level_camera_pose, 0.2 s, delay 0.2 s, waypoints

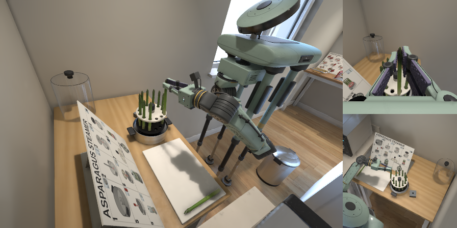R 22 270 560, -69 11 72, 72 -3 69, 10. Base. Camera 1423, 7 59 81, 99 -12 0
R505568390431511572572497569010 B500500500

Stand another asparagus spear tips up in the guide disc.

R504573394431506572572498569008
